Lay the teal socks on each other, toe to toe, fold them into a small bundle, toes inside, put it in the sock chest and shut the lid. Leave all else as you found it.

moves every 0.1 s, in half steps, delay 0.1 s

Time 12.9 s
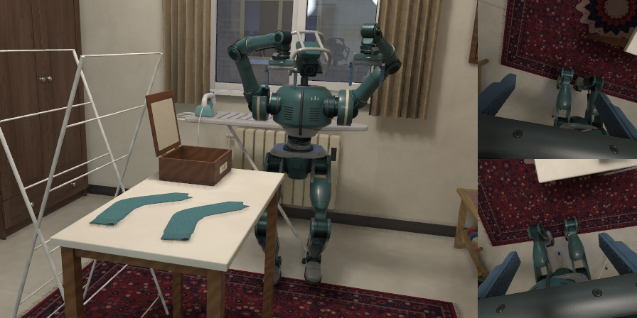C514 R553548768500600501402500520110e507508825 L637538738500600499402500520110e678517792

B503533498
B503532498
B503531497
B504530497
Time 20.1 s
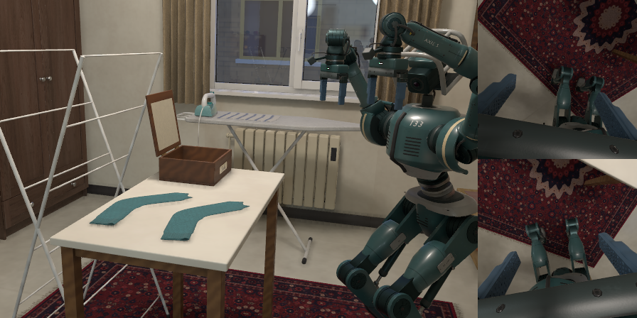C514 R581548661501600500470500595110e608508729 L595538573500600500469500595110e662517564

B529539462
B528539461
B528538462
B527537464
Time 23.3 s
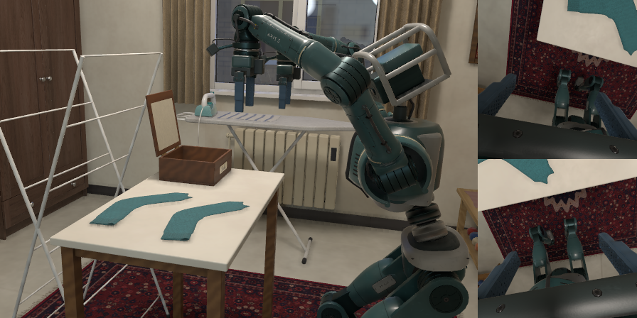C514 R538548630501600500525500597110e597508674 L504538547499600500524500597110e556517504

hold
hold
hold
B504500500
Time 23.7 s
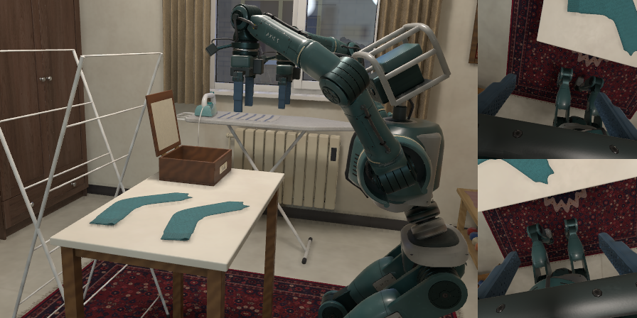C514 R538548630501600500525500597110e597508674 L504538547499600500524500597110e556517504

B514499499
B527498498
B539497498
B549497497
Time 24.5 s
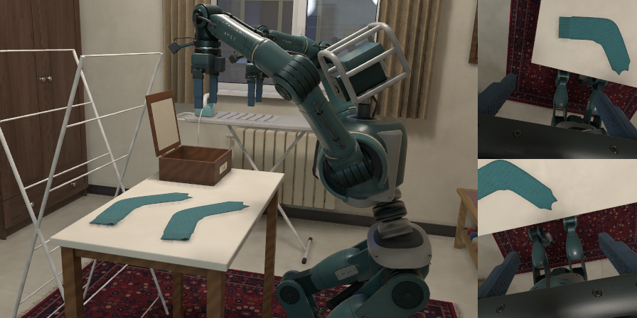C514 R505548642501600500526500597110e565508685 L469538560499600500526500597110e521517516

B563496496
B558496497
B550497497
B541497498
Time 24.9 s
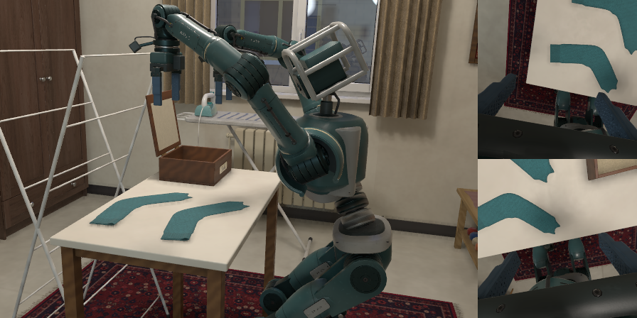C514 R481548651501600500527500596110e542508693 L445538569500600500527500596110e496517525

B530498498
B517499499
hold
hold
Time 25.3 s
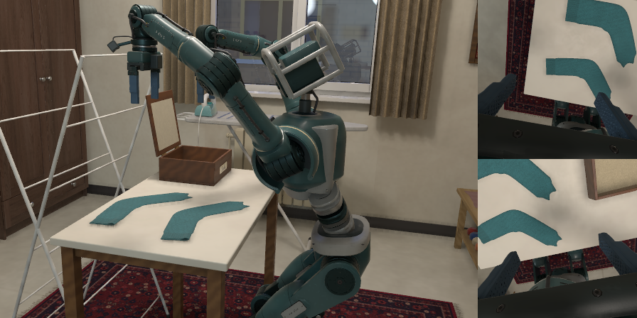C514 R473548655501600500527500596110e534508696 L437538572500600500527500596110e488517528

hold
hold
hold
hold
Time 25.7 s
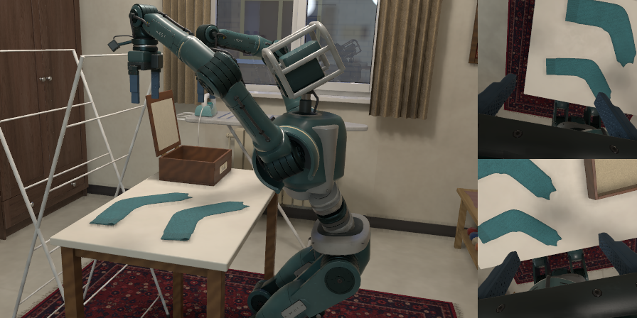C514 R474548654501600500527500596110e534508696 L437538572499600500527500596110e488517528

hold
hold
L499500493500498500500
L500498480500494503500
L502496463499490506500
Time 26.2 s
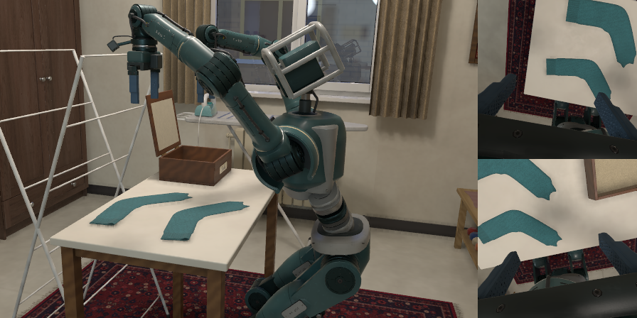C514 R474548654501600500527500596110e534508696 L437538569498600500524501597110e489517526

L502498448498486507500e527500466
L505500432499484508500e535500457
L507502418499480508500e541506445
L511506407502476509500e545512437
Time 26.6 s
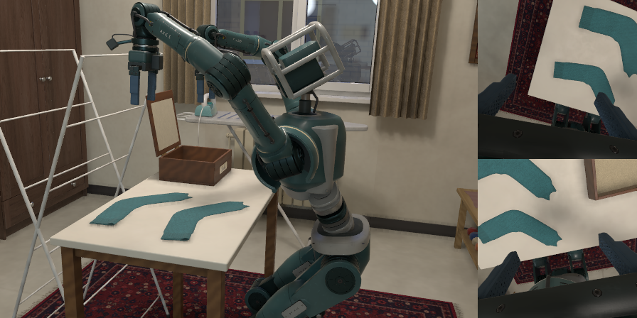C514 R474548654501600500527500596110e534508696 L439538554492600498511502599110e496518517

L513516400502476509500e549520433
L518528400503476508500e551532429
L522540402505476506500e552542426
L522552409508478504500e550552428
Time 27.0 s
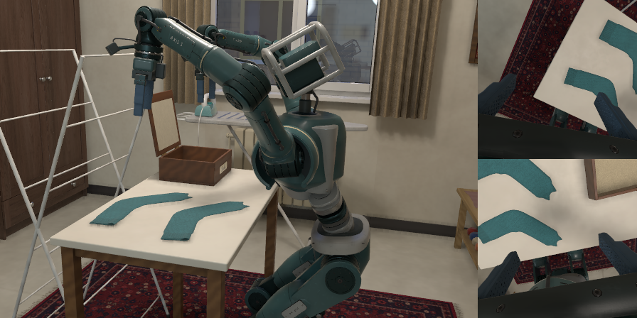C514 R474548654501600500527500596110e534508696 L443545533487599500493499600110e507524502

L525564422510482503500e545564431
L523576439511486501500e537574438
L519584460513490500500e527580443
L515590480513496500500e516586452
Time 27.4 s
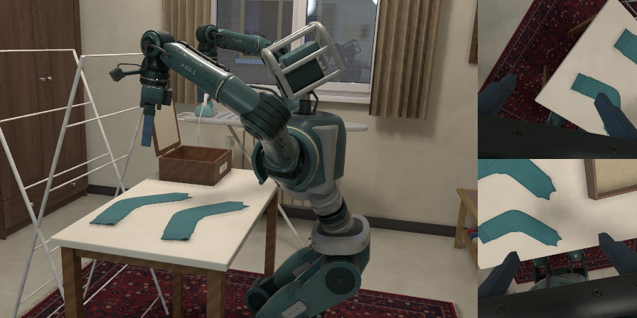C514 R474548654501600500527500596110e534508696 L448561521485598508484489598110e515540489

L511590504513502500500e505590461
L508586527514508502500e493588472
L507578548512512503500
L507570563511516504500
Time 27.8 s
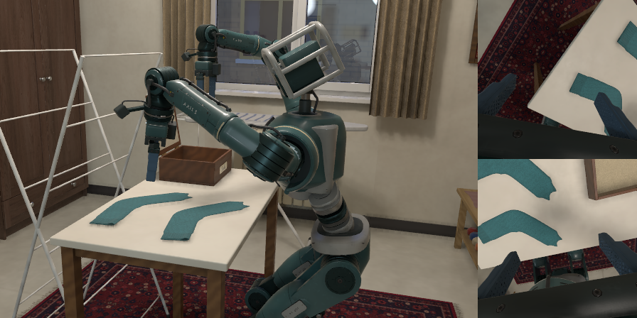C514 R474548654501600500527500596110e534508696 L449577526484597517489481597110e515559482

L506558572511518504500e466568499
L506548576509520505500e460560504
L507536581508522507500e457556511
L509528577506522508500e457546513
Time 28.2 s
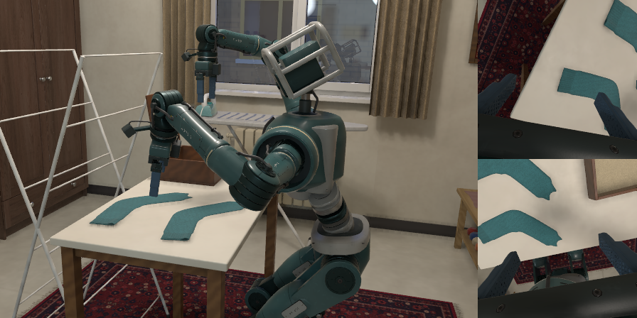C514 R474548654501600500527500596110e534508696 L450589544483595527506474596110e507572483

L510520568506520508500e463534514
L511514560503518508500e466524514
L511508550502514506500e471516512
L508504537502510506500
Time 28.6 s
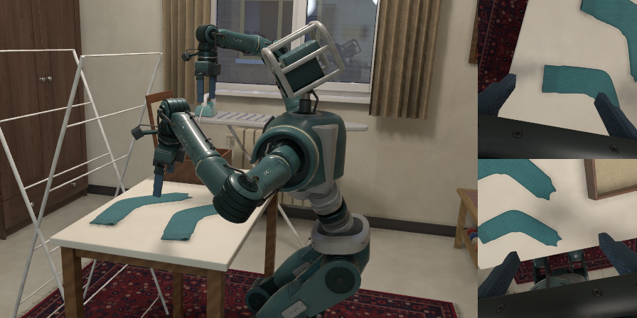C514 R474548654501600500527500596110e534508696 L452592556481593531518473594110e499578486

L506504521502506503500
L503502510
hold
hold
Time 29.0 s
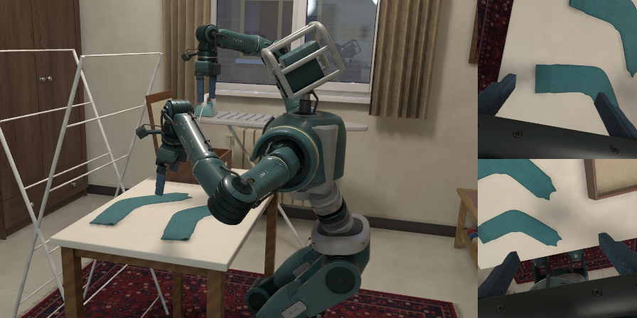C514 R474548654501600500527500596110e534508696 L453592558481593532520472594110e498579487

R499506498500502500490 L496502501499500498490
R489534496500516500500 L474512515495500497500
R478564494500530500481 L448522534488500494484e414540559
R472582494500538500500e468522515 L432528543487500493500e412524566
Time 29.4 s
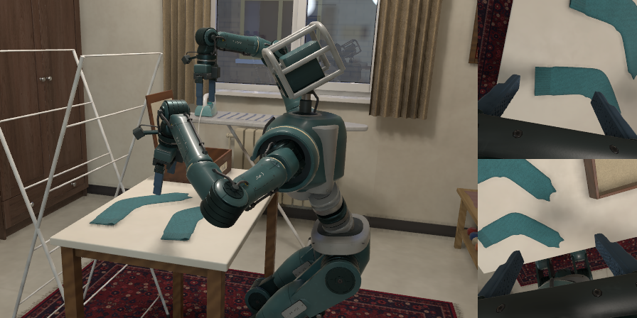C514 R471557653501600500541500591089e533509696 L445595563484595527520476595090e488584493

R474582493500538500488e464526518 L432528543485500494488e428502561
R474580493498538501500e469520506 L435528543485500494500e439492558
R474580493498538501489e477510493 L434528542487500493488e443484557
R474584493500538500500e473510488 L434530542487500493500e450478557
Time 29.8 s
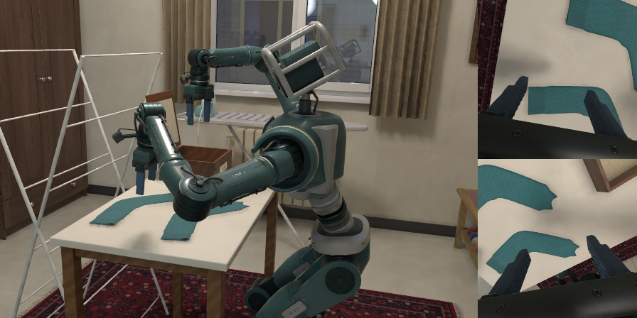C514 R466574652501600500565500576069e526513697 L431601571491598517518485597069e474583505

R475584491500536500490e470510485 L434530542485500494490e454474559
R475590491500536500500e468514485 L434532539486500495500e457484562
R477594493500534503494e461522490 L437534537488500494494e463488562
R477598493500532503500e453536501 L442536536489500493500e467492564
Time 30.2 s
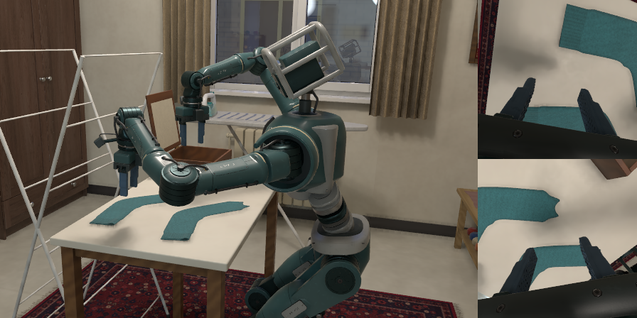C514 R461591650500600500581500559054e519516694 L419607578495600508518493598054e464579518

R478602492498530501493e450544504 L442534536489500496494
R479604493500528500500e447552504 L446538535489500496500
R481600495500526500500e450552501 L451536531491500495500
R489564496498518501500e470534501 L466522519
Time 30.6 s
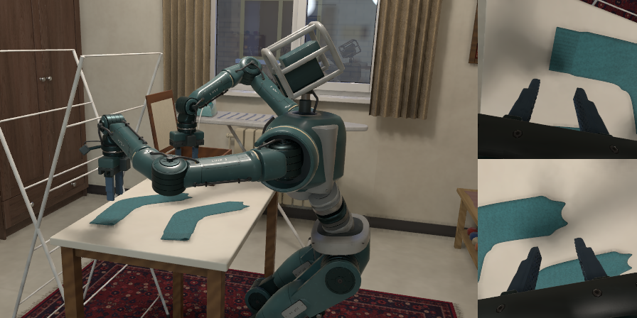C514 R457615649501600500592499539047e508527694 L407615586501600500518500598048e458579533

R496522498 L487508505498500501500
hold
R500498500
hold
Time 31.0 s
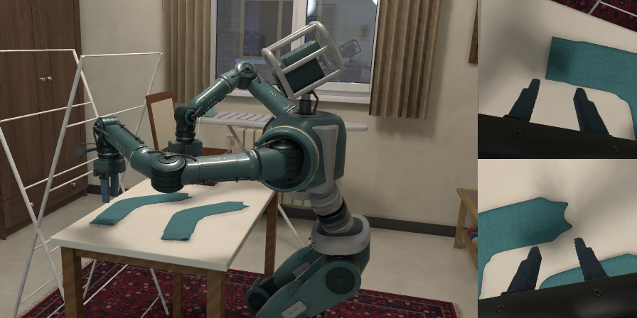C514 R456616648500600500592500538047e506528694 L406615586500600499518501598048e457579535

hold
R496532511500498500500 L492532499
R490566520e476546521 L480562498500498500500
R489578521e473560527 L479574499
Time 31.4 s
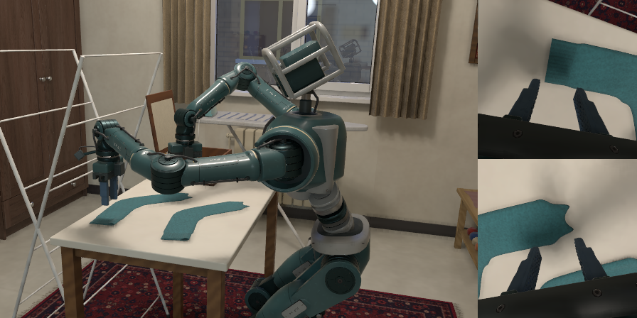C514 R455625651500600500592500539047e504533696 L404624585500600499517501599048e457582535

R492568516e477558526 L484564500
R496554508e481544515 L493554498
R498544504 L496544498
R498526501 L499528498
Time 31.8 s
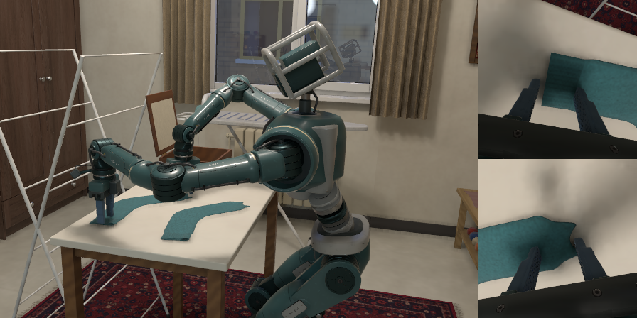C514 R454635653500600500592500539047e500542699 L402634585500600499517501598048e458586536

R500510500
hold
hold
R496508501502498499490 L501508504499500498488
R490508497502498499490 L502508509499500498476
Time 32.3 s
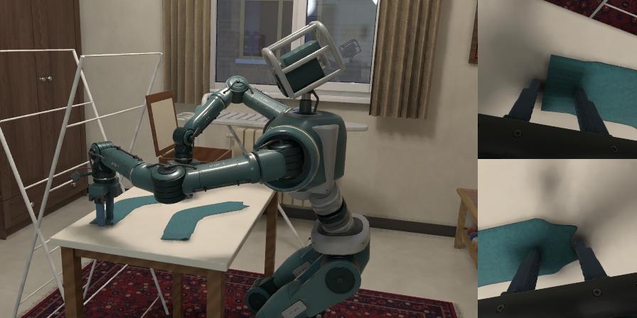C514 R454635653499600500592501540041e500542699 L402634586500600501518499598041e458587536

R489508496500500497490 L503508510
R492508496500500497490 L502508509497498500490
R489506496502500499490 L502506509497498500490
R490506497502500499490 L503506510499500498490
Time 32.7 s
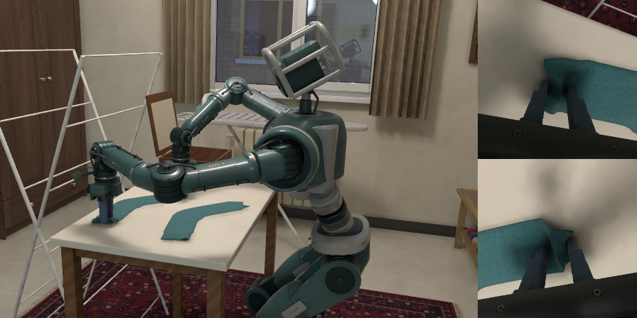C514 R452635652499600500592501540026e498543698 L402634588500600500517500599026e457587538

R490506497499500498490 L504506512499500498490
R493506498500500497491 L502506509499500498491
R496506498502500499492 L502506506499500498492
R499506498 L501506502
